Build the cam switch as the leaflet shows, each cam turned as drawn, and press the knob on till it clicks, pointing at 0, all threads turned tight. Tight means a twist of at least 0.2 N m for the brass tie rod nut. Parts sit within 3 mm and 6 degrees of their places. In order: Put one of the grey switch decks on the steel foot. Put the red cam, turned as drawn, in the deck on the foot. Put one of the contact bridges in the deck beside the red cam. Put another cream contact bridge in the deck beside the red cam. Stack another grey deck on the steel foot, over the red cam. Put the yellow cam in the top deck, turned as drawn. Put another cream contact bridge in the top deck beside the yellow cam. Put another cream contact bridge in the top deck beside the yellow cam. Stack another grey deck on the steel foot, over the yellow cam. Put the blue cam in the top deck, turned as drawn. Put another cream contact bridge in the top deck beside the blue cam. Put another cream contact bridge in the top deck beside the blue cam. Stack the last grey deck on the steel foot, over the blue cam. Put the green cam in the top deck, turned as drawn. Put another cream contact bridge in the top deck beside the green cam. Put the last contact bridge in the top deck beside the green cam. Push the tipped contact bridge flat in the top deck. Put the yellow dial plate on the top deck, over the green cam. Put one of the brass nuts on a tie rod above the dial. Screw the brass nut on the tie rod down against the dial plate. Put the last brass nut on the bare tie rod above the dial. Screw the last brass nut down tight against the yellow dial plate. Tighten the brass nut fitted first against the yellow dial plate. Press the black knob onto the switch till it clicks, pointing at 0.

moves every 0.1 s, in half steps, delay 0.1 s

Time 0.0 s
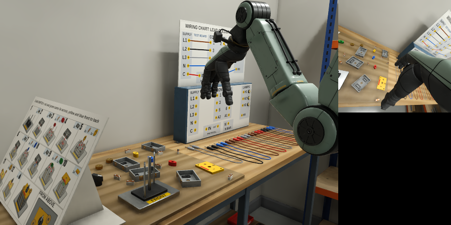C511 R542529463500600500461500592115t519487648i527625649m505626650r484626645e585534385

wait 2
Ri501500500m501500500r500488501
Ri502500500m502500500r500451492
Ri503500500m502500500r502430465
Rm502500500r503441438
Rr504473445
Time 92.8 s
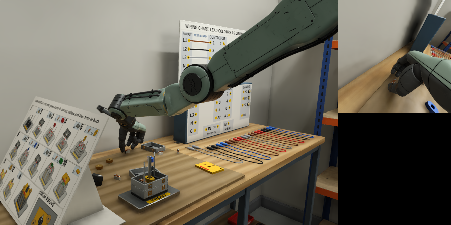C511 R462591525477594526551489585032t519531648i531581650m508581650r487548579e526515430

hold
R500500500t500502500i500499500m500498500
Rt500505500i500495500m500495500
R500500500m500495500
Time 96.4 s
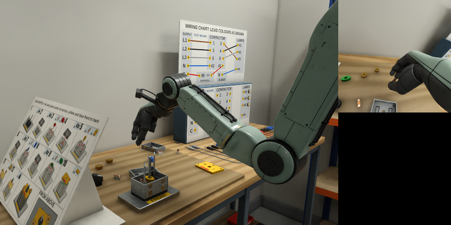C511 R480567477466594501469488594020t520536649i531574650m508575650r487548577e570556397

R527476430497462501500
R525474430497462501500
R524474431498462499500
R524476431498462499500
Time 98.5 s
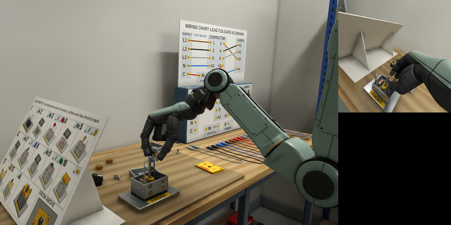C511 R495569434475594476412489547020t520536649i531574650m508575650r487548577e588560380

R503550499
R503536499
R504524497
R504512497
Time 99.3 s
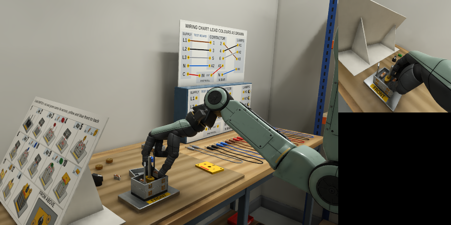C511 R496578434475594476412488547020t520536649i531575650m508575650r487548577e591560377

hold
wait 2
Rt500501500m500499500
Rt500499500i500501500m500501500
hold
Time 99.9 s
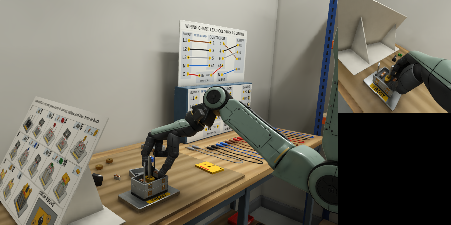C511 R496578434476594477412489547020t520536649i531575650m508575650r487548577e591560377

Rt500498500i500501500m500501500
Ri500502500m500501500
Rt500496500i500503500m500503500
hold
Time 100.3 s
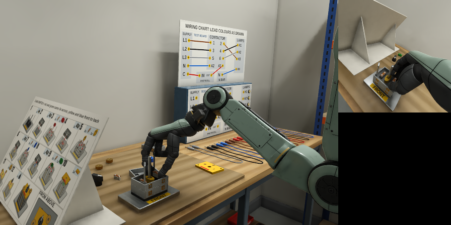C511 R496578434476594477412489547022t520536649i531576650m508577650r487548577e591560377

Rt500496500m500503500
Rt500496500
Rt500495501m500502500
hold
Rt500495501
hold
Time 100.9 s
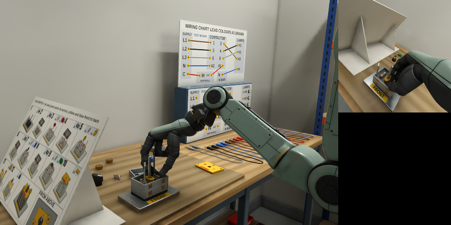C511 R496577434476594477412489547026t520534648i531579650m508579650r487548577e591560377

Rt500495501
R501498498m500501501
R499484497t500494501
R498464499
R497440501t500501500m500499500r500500501
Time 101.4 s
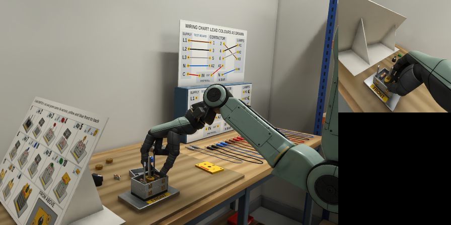C511 R496574434476594477412489547032t520529649i531579650m508580651r487548577e590560378

R498422504t500504500r500500502
R499416515501508498500
R500422531501516498500t500501500i500502500m500501500r500500502
R499446546501524498500t500496500i500506500m500505500
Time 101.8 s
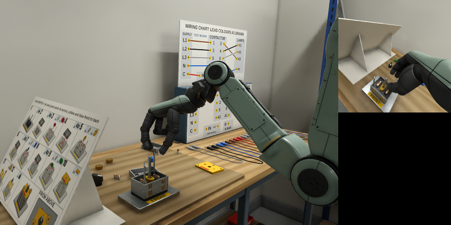C511 R496559436475595478414489550028t520532649i531579650m508580650r487548578e585559384

R499472560502532496500t500492500i500509500m500508500
R498492566500536496500t500490500i500510500m500510500
R499506567500536496500t500489500i500511500m500511500
R498516569502536496500t500489500i500511500m500511500
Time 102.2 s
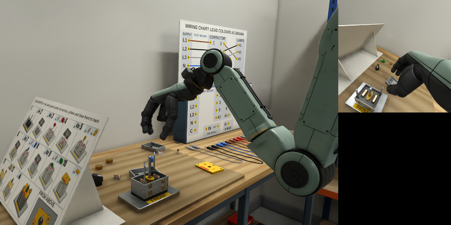C511 R495553449473595484429491569046t520524649i531589650m508589651r487548579e579558391

R498522569502538496500t500488499i500511499m500511499
R498524569502538496500
R498524571502538496500i500504500
R498524571502538496500t500498500
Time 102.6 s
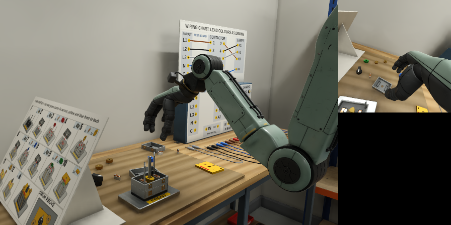C511 R495558467472596493454493588072t520511648i531602649m508602650r487548579e575557395

R498524571502538496500
R496526570500538496500
R496526570500538496500
R498526571500538496500
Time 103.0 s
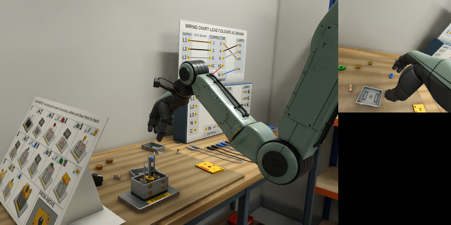C511 R494563481474597499477495597073t520510649i531602650m508602650r487548579e571555399

R498526571500538496500
R498526571500538496500
R496526570500538496500
R496524570500538496500
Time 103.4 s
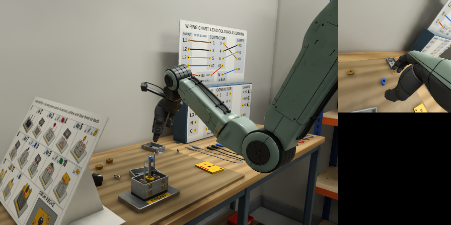C511 R494568497477597504505497600073t520510649i531602650m508602650r487548579e564552406

R496524570499538497500
R498526571499538497500
R498526571497538496500
R496526570497536496500
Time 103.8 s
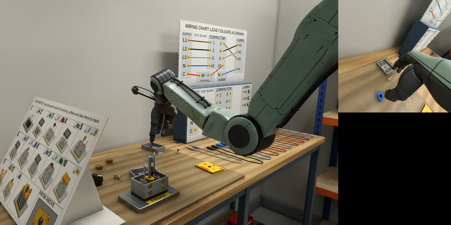C511 R493574512481598509534498594073t520510649i531602650m508602650r487548579e555545415

R498524566499534497500
R499524560498532499500
R498522553498528499500
R497520546498524499500
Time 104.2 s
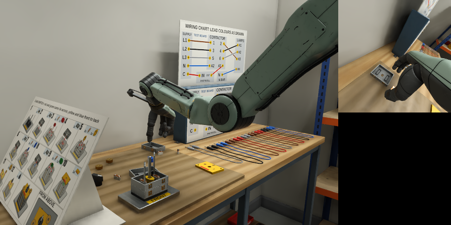C511 R493579526485598510556500583073t520510649i531602650m508602650r487548579e546534427

R497520537498518499500
R499516524500512500500
R501508512
hold
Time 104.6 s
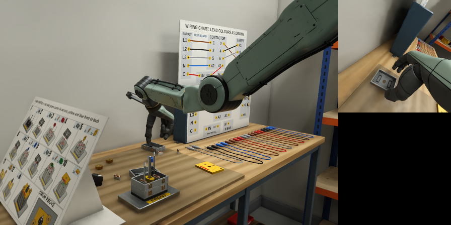C511 R492582534487598511566500575073t520510649i531602650m508602650r487548579e540523436

hold
hold
R497518501
R495534502500502500500
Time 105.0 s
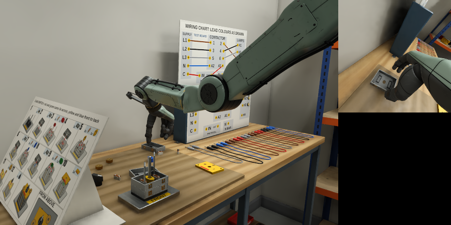C511 R492584534487598511566500575073t520510649i531602650m508602650r487548579e539522437

R494538504
R494534504
R496530503
R498520504
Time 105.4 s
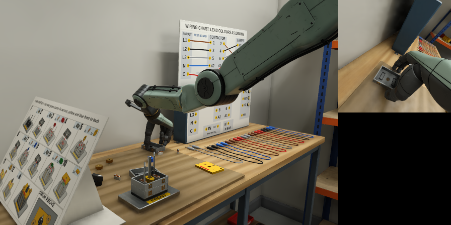C511 R491591534487598511566500575073t520510649i531602650m508602650r487548579e537519438

R499510502
hold
Rm500501501
Rt500503500i500498500m500499501
Rt500506500i500495500m500495501
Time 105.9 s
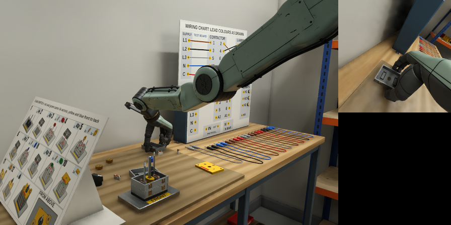C511 R491592535487598512567500575073t520510649i531602650m508601649r487548579e536517439

hold
Rt500505500i500495500m500495500
Rt500504500i500495500m500495500
Rt500504500i500495500m500495500
